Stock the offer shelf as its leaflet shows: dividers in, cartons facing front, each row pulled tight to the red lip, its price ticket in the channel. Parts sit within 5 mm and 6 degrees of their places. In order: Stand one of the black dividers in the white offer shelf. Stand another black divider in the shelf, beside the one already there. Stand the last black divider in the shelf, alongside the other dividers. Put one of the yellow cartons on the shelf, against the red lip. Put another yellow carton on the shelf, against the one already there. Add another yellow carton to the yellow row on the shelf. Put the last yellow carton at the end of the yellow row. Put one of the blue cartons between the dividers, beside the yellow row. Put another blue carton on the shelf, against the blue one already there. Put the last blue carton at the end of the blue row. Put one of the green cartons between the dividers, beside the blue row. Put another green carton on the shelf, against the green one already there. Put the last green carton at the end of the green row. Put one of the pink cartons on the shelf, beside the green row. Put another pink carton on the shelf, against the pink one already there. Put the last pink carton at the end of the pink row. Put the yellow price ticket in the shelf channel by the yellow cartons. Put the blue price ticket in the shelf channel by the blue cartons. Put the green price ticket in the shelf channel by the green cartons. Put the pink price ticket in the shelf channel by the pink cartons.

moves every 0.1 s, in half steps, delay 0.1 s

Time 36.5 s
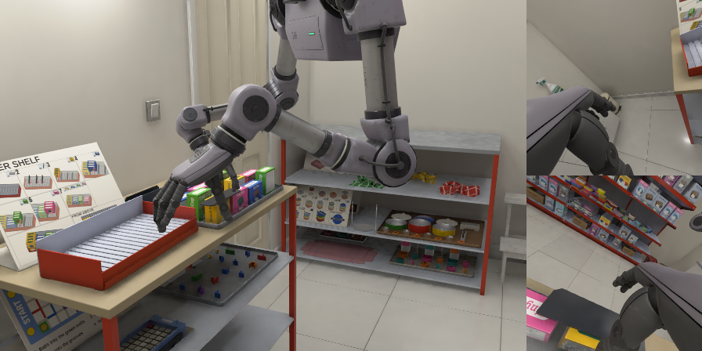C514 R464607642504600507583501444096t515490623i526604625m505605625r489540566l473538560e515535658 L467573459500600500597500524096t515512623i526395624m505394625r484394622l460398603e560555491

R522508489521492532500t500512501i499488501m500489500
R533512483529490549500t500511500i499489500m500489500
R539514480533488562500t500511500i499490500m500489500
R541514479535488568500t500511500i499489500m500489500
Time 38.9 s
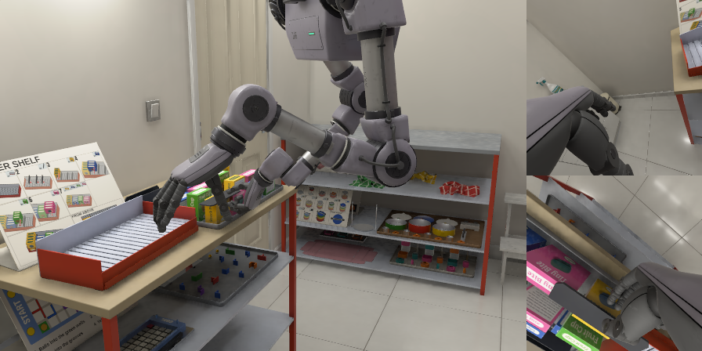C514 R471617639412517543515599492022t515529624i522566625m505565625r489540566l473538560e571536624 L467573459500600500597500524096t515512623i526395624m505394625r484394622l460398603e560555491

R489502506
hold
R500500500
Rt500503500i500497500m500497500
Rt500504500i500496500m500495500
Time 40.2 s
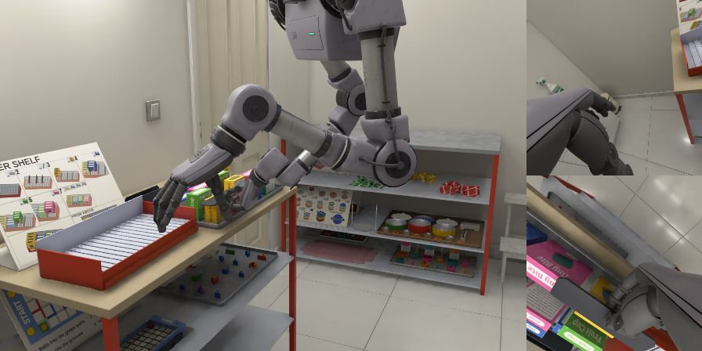C514 R469618640412517543516598492003t515537624i521556625m505554626r489540566l473538560e568537625 L467573459500600500597500524096t515512623i526395624m505394625r484394622l460398603e560555491

Rt500506498i500498499m500497498r500500499l500500499
Rt501513495i500496497m500494496r500500497l500500497
Rt502519493i500494497m500492496
Rt502517494r500500497
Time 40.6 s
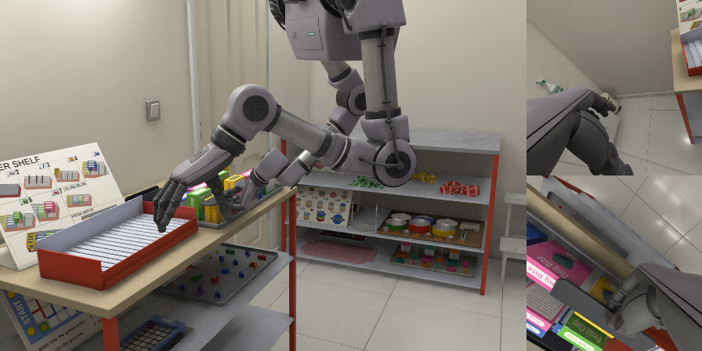C514 R469618640412517543516598492000t515538624i521553625m505553625r489540564l473538558e568537625 L467573459500600500597500524096t515512623i526395624m505394625r484394622l460398603e560555491

Rm500492496r500500497l500500498
Rt502515494i499493497l500500498
Rr500500497l500500498
Rr500501497l500500498
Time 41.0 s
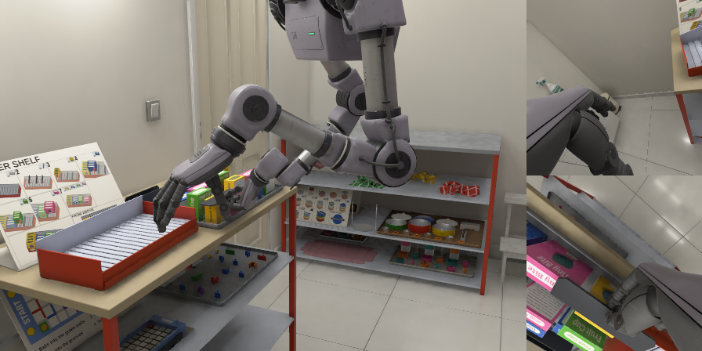C514 R469618640412517543516598492000t515539624i521553625m505553625r489540560l473538555e568537625 L467573459500600500597500524096t515512623i526395624m505394625r484394622l460398603e560555491

hold
R500498500r500501497l500501498
R500494500
R500486500
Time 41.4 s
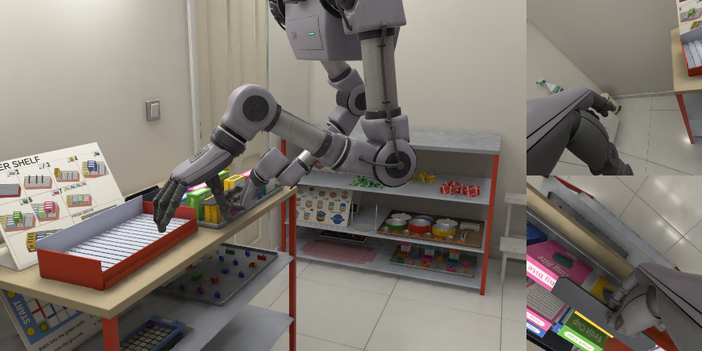C514 R469618640412517543516598492000t515539624i521553625m505553625r488541557l473538553e568537625 L467573459500600500597500524096t515512623i526395624m505394625r484394622l460398603e560555491

R500476500r500501499l500501498
R500470500
R500464500
R500462500
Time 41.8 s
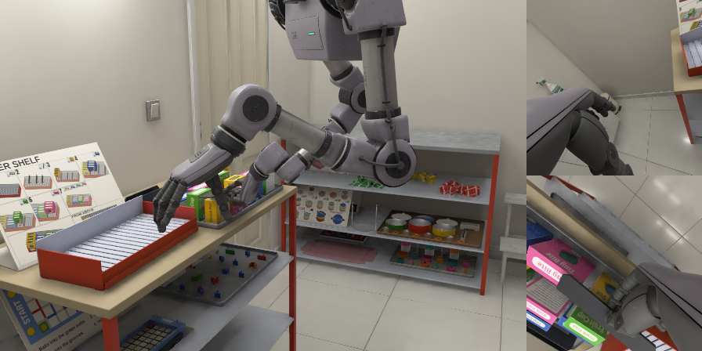C514 R469612640412518543516598492000t515540623i521554625m505553625r488542556l472539551e570536626 L467573459500600500597500524096t515512623i526395624m505394625r484394622l460398603e560555491

R500462500
R500470500
hold
hold
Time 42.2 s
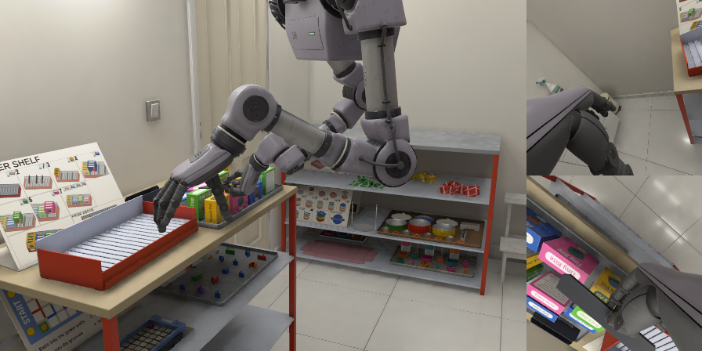C514 R469606640412518543516598492000t515540623i521554625m505553625r488542556l472539551e574533626 L467573459500600500597500524096t515512623i526395624m505394625r484394622l460398603e560555491

R500500500
hold
R490498492497504496500
R472498475494512491500
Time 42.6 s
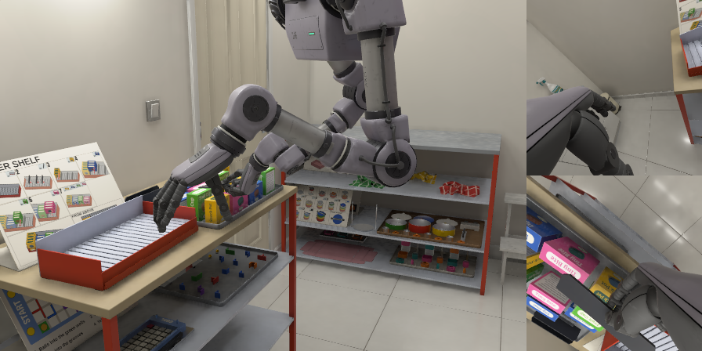C514 R469605639412519544517598492000t515540623i521554625m505553625r488542556l472539551e573533625 L467573459500600500597500524096t515512623i526395624m505394625r484394622l460398603e560555491

R448498456490520484500
R425500436485528477500
R415500424480534472500
R410498419477536470500
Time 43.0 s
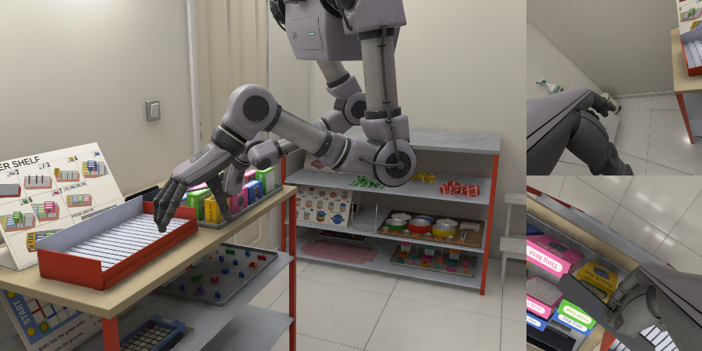C514 R458606630423533555526594481000t515540623i521554625m505553625r488542556l472539551e565543612 L467573459500600500597500524096t515512623i526395624m505394625r484394622l460398603e560555492

R411498418474536473500
R410498419472538473500
R414498420470538476500
R414496420469538478500
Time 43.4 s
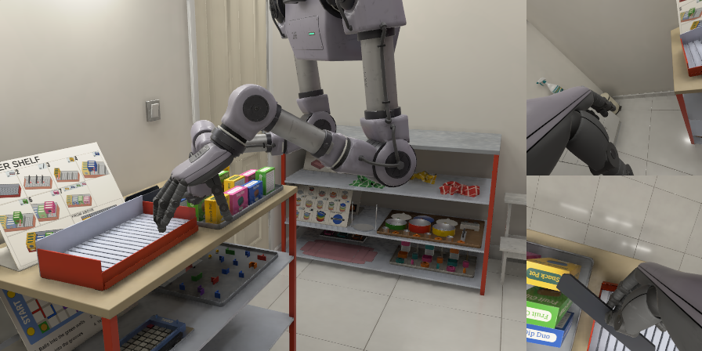C514 R438607611451560563536580452000t515540623i521554625m505553625r488542556l472539551e528556593 L467573459500600500597500524096t515512623i526395624m505394625r484394622l460398603e560555492

R416498421467538478500
R414498422465538481500
R416498421462540483500
R420498421460540486500
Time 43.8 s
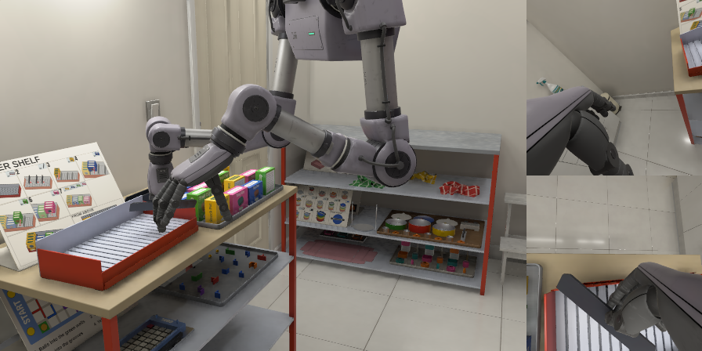C514 R422607593479580556528560425000t515540623i521554625m505553625r488542556l472539551e500553589 L467573459500600500597500524096t515512623i526395624m505394625r484394622l460398603e560555492

R424500422459540490500
R426502419458542492500
R428502421456542497500
R430502419455542501500t502514495i499491497r500501500l500501500
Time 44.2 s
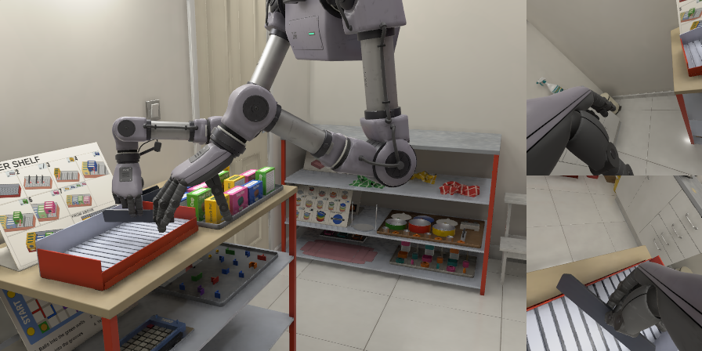C514 R407608575498594534506534406000t515540623i521554625m505553625r488542556l472539551e482547588 L467573459500600500597500524096t515512623i526395624m505394625r484394622l460398603e560555492

R432504418454544504500
R438504417455544507500
R448508429461538508500
R464514446471528508500
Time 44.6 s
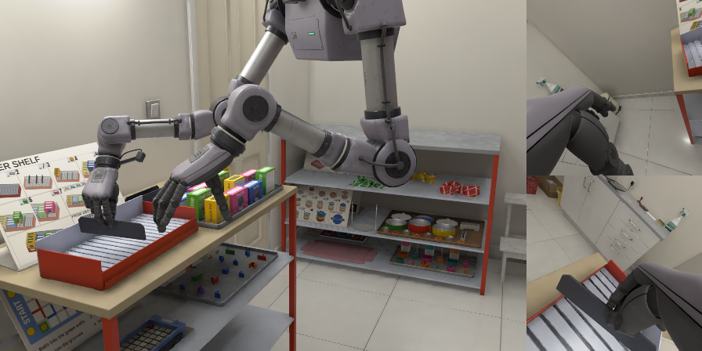C514 R395608558502600506479506402000t515539624i521554625m505552625r488543556l472540551e475543588 L467573459500600500597500524096t515512623i526395624m505394625r484394622l460398603e560555491

R479514470483518508500
hold
R500506498496502503500
hold
